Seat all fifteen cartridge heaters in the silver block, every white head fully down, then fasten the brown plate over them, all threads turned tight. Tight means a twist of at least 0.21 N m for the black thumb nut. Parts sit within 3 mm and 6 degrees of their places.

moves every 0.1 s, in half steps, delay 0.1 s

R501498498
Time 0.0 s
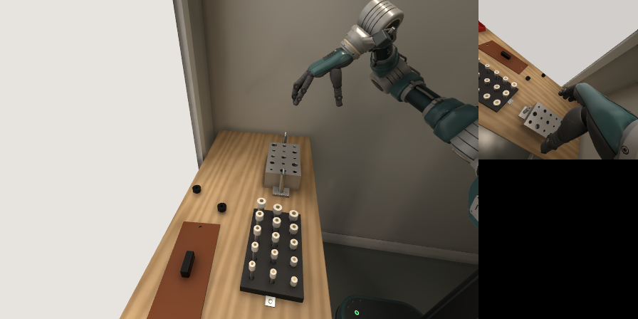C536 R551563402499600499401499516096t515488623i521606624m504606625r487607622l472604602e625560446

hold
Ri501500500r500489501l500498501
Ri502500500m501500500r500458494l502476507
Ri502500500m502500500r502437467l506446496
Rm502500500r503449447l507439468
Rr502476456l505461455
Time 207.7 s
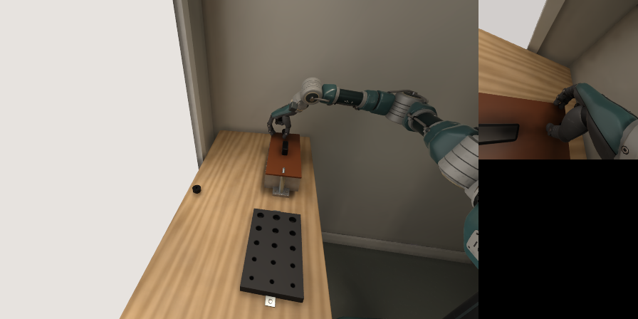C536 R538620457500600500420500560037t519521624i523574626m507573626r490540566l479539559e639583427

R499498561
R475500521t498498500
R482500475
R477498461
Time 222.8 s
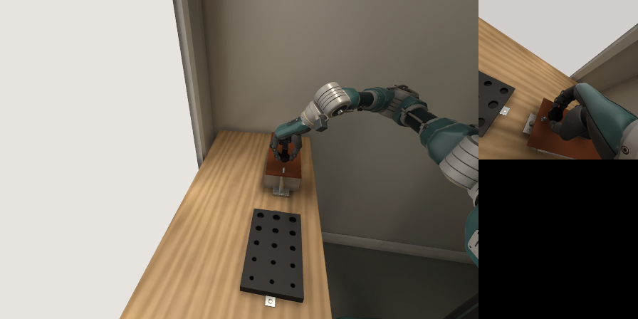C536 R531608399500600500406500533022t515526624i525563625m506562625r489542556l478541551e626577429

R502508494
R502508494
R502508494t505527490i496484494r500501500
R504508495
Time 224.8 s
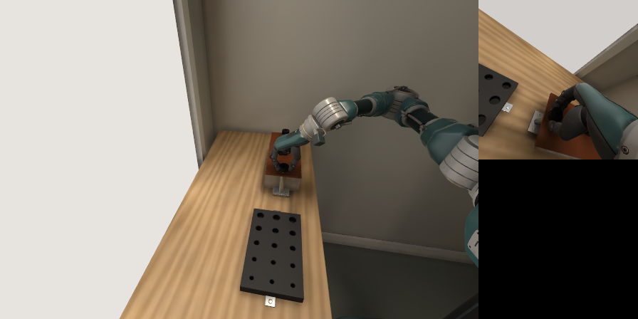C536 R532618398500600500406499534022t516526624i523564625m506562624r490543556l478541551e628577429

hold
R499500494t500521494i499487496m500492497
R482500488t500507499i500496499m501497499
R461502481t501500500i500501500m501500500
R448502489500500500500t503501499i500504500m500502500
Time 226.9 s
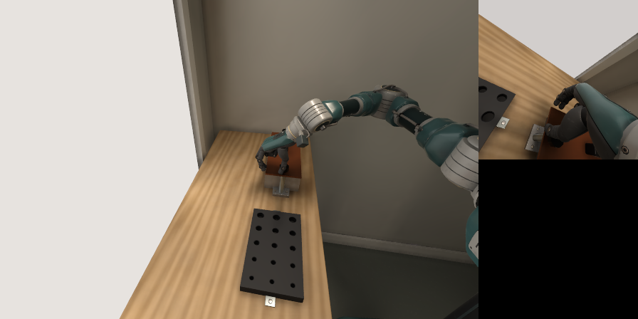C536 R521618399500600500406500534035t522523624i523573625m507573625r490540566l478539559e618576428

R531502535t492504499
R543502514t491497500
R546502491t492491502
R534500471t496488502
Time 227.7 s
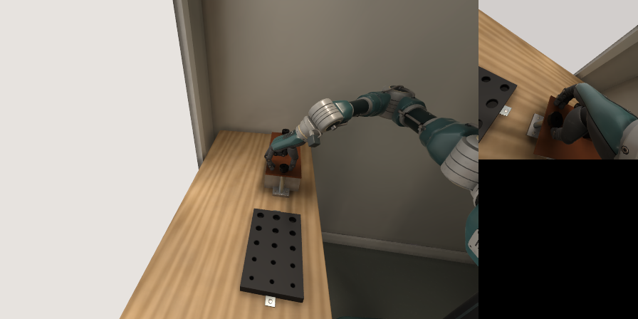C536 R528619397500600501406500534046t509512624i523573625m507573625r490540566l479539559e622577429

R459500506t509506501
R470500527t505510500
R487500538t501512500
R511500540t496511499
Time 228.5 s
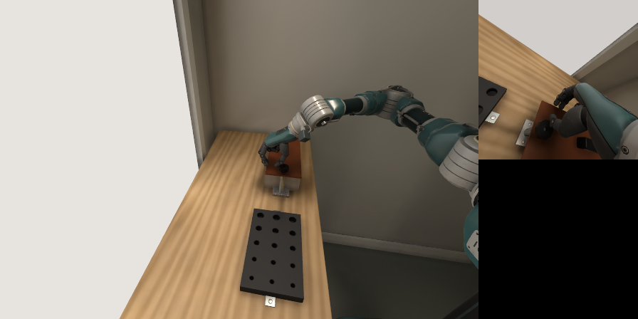C536 R526618404500600500406499535021t518537621i523573625m507573625r490540566l479539559e624577429

R518502455t496480503
R492500455t501485502
R475500464t505490501
R463500485t508497501e464492500
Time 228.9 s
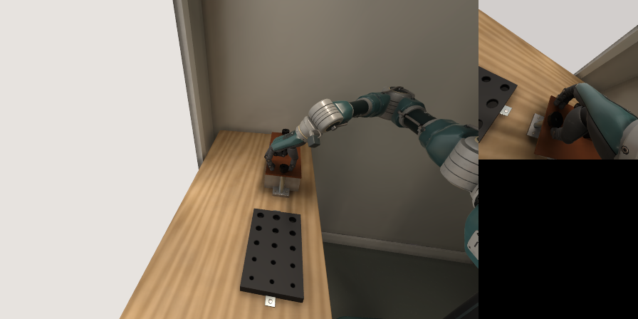C536 R528619397500600501406500534045t507513624i523573625m507573625r490540566l479539559e625578429

R461500507t508503500
R471500526t506510500
R487500538t502514500
R509500543t496516499
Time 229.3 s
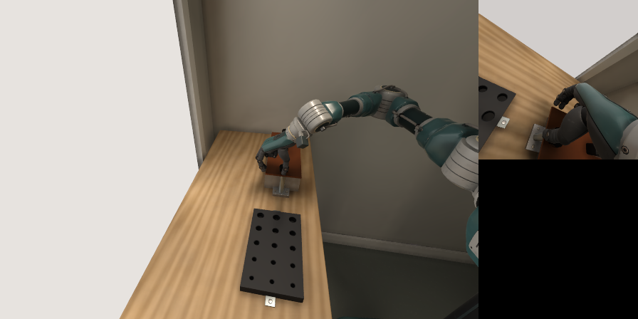C536 R521619398500600500406500534049t522509625i523573625m507573625r490540566l479539559e618577428

R528500538t493513499
R542502521t486508499
R550504499t485497501e542508498
R540504476t488488502e524508499
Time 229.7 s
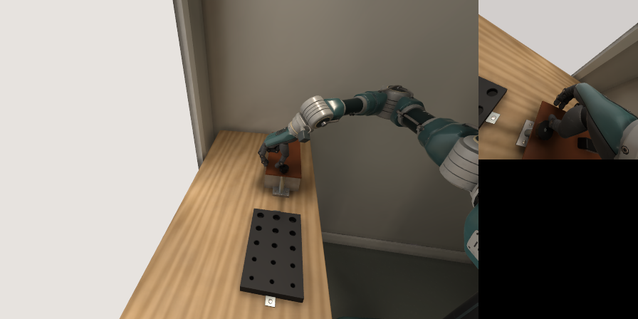C536 R525619404499600500406499535022t518536621i523573625m507573625r490540566l479539559e624577429

R520502460t494483503
R490500458t499486502
R469500465t504490502
R457500483t509496501
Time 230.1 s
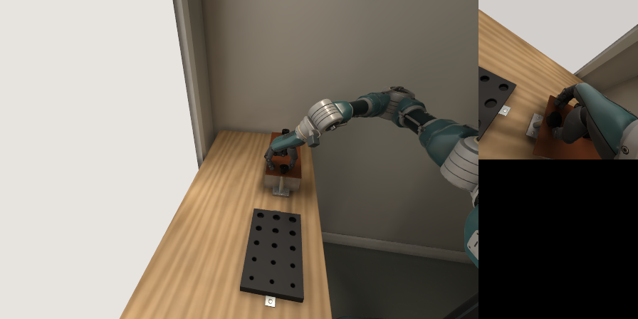C536 R527619397500600501406500534047t503511623i523573625m507573625r490540566l479539559e622578429

R455500495t513505501
R485500477t512515501
R523500462t506520500
R563500492t502512499
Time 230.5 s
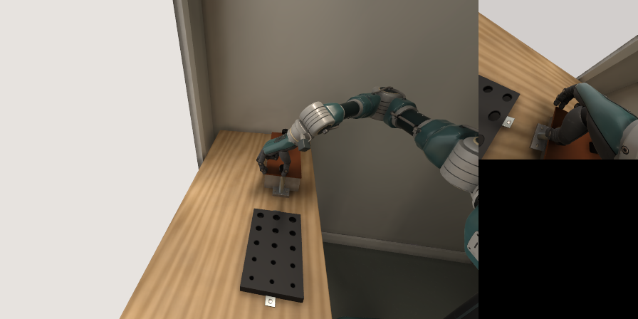C536 R523620393500600500406500534044t516515625i523573625m507573625r490540566l479539559e616578428

R577498539t499504500
R535498565t497500500
R479500558
R470502515i500499500
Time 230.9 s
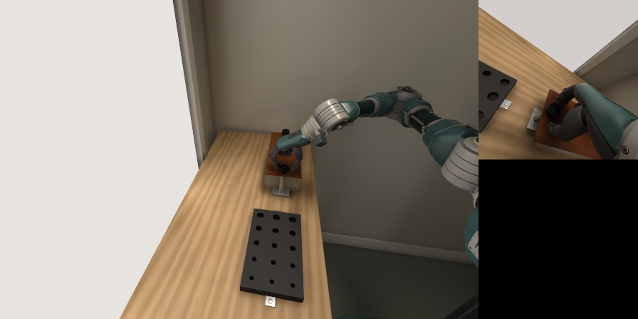C536 R533619402500600501406499534037t516521624i523574625m507573625r490540566l479539559e630578428

R488500470
R490496456t502500500
R472498462t506501500e456496500
R455498479t508505500
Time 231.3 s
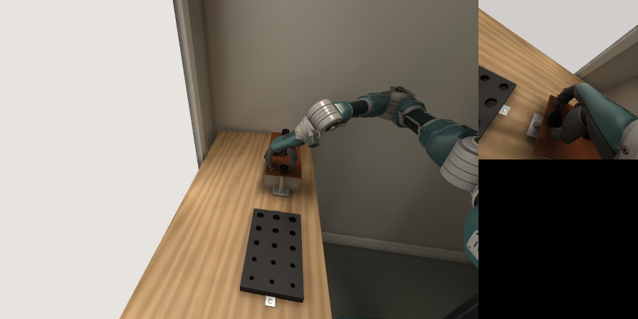C536 R528620398500600501406500534044t508514624i523573625m507573625r490540566l479539559e625578429

R453498491t512511500
R481498469t516520501
R513498452t518529500
R548498485t516530498
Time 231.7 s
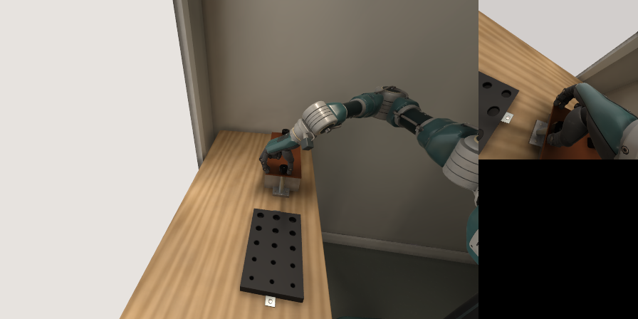C536 R524619394500600500406500533045t515513625i523573625m507573625r490540566l479539559e618577429

R571498540t500505499
R537496566t495495501
R484498557t493492502e510508500
R471502513t496495501e480508502
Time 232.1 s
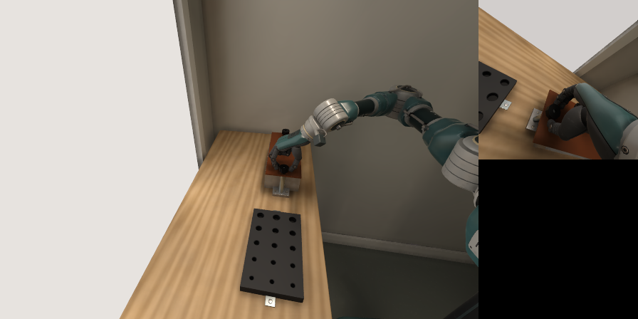C536 R531619403500600500406499534035t517523624i523573625m507573625r490540566l479539559e629577429

R487500469e479502501
R487496456t501500500e470496502
R473498460t506501500e456494500
R458498476t512503500
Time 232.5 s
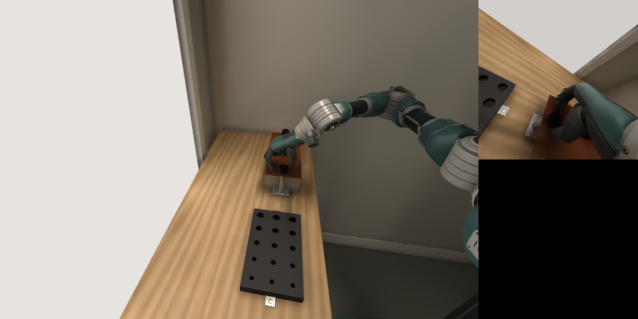C536 R528620399500600501406500534044t501514623i523573625m507573625r490540566l479539559e623577429

R454498484t518507501
R480496461t523515501
R509496441t527524501
R531494474t528528500
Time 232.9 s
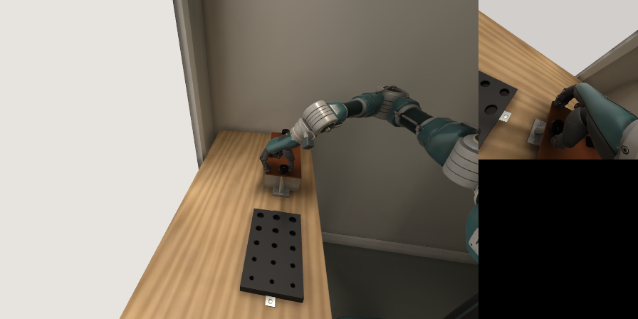C536 R525620395499600500406499533050t510508624i523573625m507573625r490540566l479539559e619577429

R549496535t504509499e574504501
R541496544t493497501e564506501
R522498518t490493501e526504500
Rt492495501e504500501
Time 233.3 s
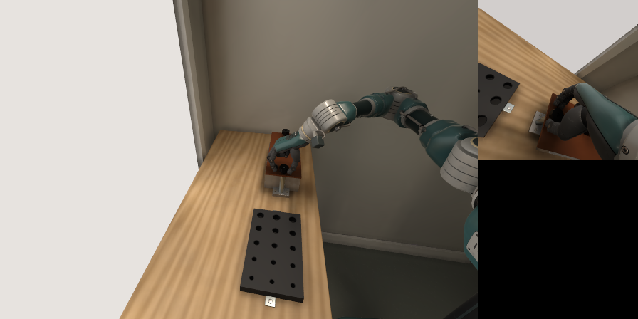C536 R532619398500600500406499534035t520523624i523573625m507573625r490540566l479539559e627578428

hold
Rt499502500i500497500m500497500
R501498498t500505500i500495500m500495500
Rt500505500i500495500m500495500
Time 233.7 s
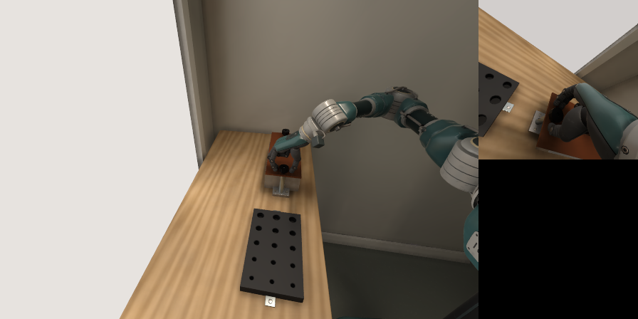C536 R532619398500600501406500534035t515521624i523572626m507572625r490540566l479539559e628578429

Rt500505500i500495500m500495500
Rt500499500i500495500m500495500
Rt500499500i500495500m500495500
Ri500499500m500495500
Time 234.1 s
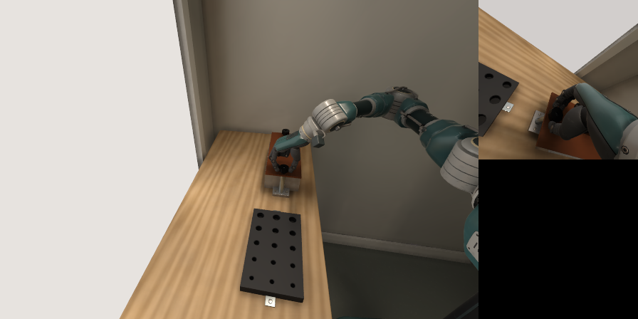C536 R532619398500600501406500534027t515524625i524566626m506566625r490540566l479539559e628578429

Rt500509499i500495499m500497499
Rt502526492i499488496m499490495r500500498l500500498
Rt503533488i498483494m499486493r500500497
Rl501500497
Rt503532488i497481494m499485494r500500497
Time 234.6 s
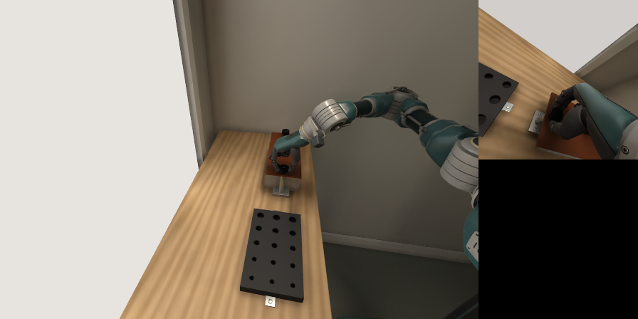C536 R532619398500600501406500534022t515526624i524564626m506563625r490540564l479539558e628578429

R501498496500504500500t504536485i496479492m499483492r500500497l501501498
R501498498500522500500t505540482i496477491m499482491l500500498
R501498498500542500500t505541481m500482491r500500497l500500498
R501498498502552501500t507542480i497476490m500481491l500500498
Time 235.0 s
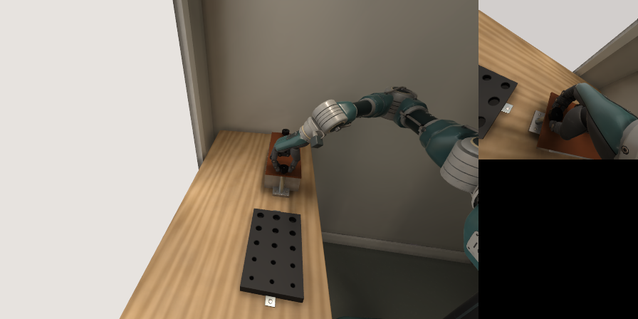C536 R532619398500600500408500540021t514527624i524564626m505562625r490540561l479540555e626578429

R501498498502554501500r500501497l500501498
R501498498501554498500t512542479m501481490l500501498
R501496498501554498500t514542480m502480490r500501498
R500496497502554501500
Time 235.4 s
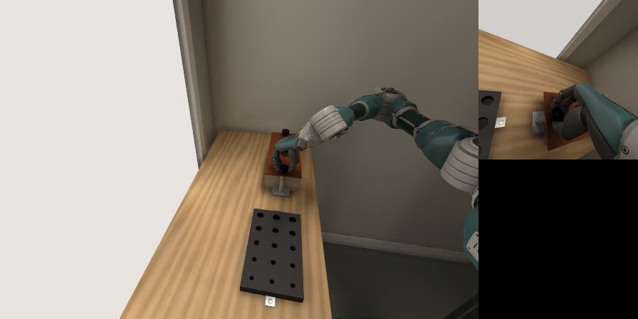C536 R532619398500600500434500575018t507529623i529560625m506563625r490541558l479541552e613579428

R500496497502554501500t518541480i491480491r500501499l500501499
R500496500500554500500
R500496500500552500500t521539480i491478489r499501499e452498489
R500496500500538500500t522540479r499501499
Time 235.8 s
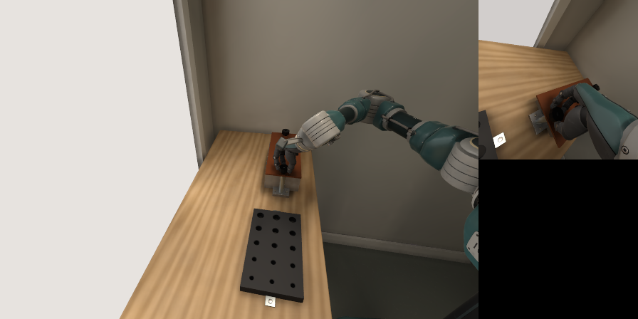C536 R532620398500600500468500595015t504530623i527560625m502561624r490542557l478541551e602580426

R501496498501524498500
R501494498501518498500t525541479r500501499
R503498500500494500500
hold
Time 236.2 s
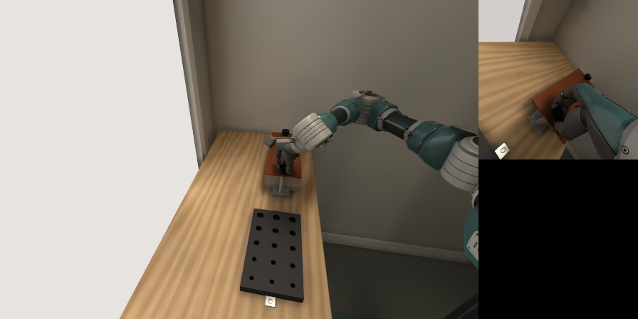C536 R532619398500600501483499599015t503530622i525561625m502561624r490542556l478542551e598579425

hold
Rt524541478i494474488m503483491
hold
Rt514522493i496487495m503491496
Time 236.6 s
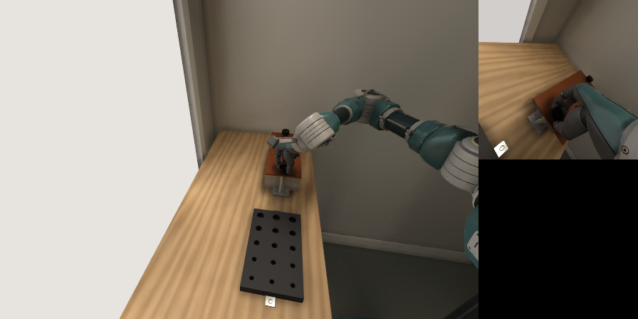C536 R532619398500600501477499597015t507530623i527561625m502559624r490543556l478542551e601579426

R498496499t499500500i499500500m500501500
Rt499499500i498501500m499502500
R500496497t499499500i499502500m499502500
R501488496t501499500i499502500m499502500
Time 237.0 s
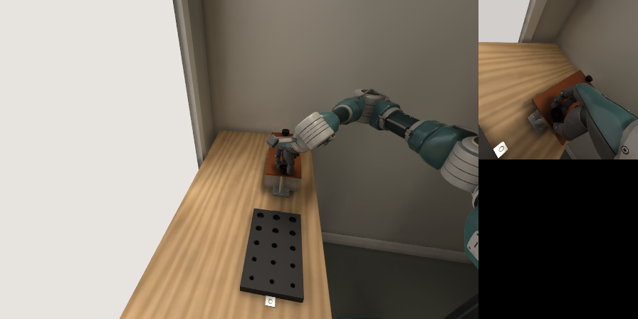C536 R532619398500600501478499597020t504527623i526563625m502561624r490543556l478542551e600579426

R501478496t501499500i499503500m499503500
R501460496500496500500t505493500i499508499m500510500r500499504l500499503
R503440497500490500500t509487501i499513500m502516501r500499503e510474500
R501426493500480500500t508485501i499516500m502519501r500498507l501498506e512466502
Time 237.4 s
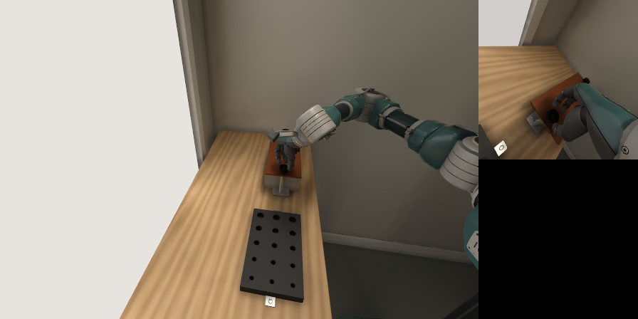C536 R532613398499600501476499597031t507523623i525569625m501568624r490542558l478541552e600578425

R501424486500472500500t505488501i499512501m503513501r500499504e512474502
R499430479498468499500t502494500i499507500m503506500l500500503e509482502
R499436473498468499500t501498500m503502500r500500502l500500502
R500442469500472500500t501500500r500500502l500500502
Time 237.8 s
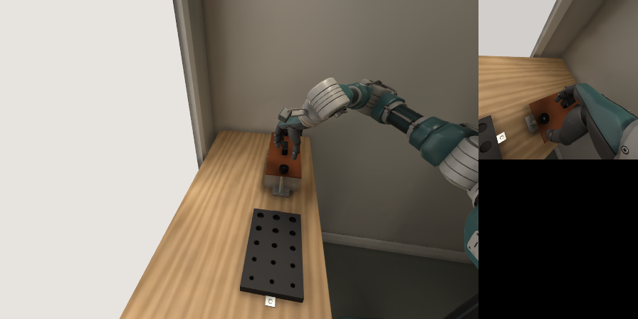C536 R531598395500600500456500590059t514509624i524584626m505584625r490541563l478540557e601571426

R501450467500476500500m501500500r500500502
R500462472500484500500r500500502
R499474479500490500500
R500486487e501488498
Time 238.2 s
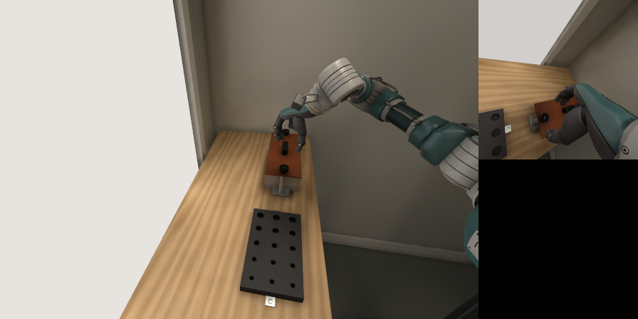C536 R531588389500600500443500582060t515509624i524584625m506584625r490541565l478539559e599568425

R502494494
R503498497500500500500
hold
hold
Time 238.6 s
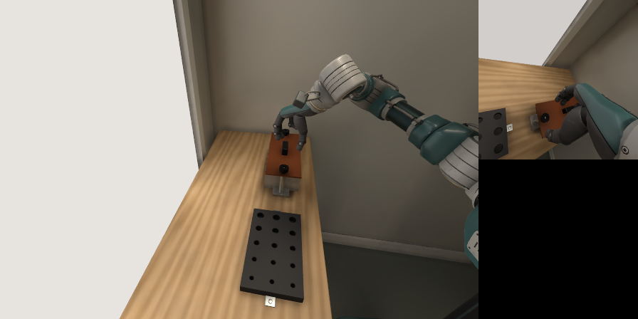C536 R531587388500600500442500581060t515509624i524584625m506584625r490541566l478539559e598566424

hold
hold
hold
hold
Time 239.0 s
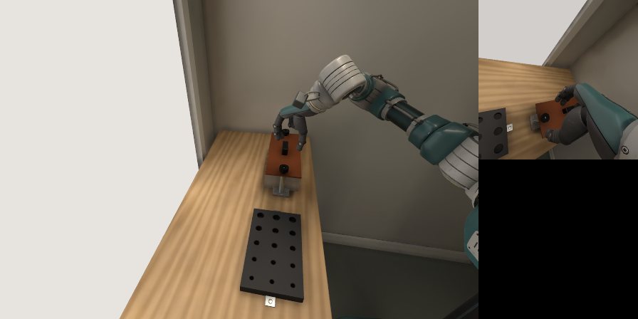C536 R531587388500600500442500581060t515509624i524584625m506584625r490541566l478539559e598566424

hold
hold
hold
hold
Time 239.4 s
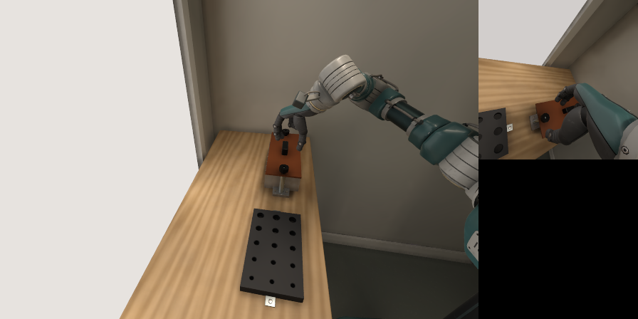C536 R531587388500600500442500581060t515509624i524584625m506584625r490541566l478539559e598566424

done
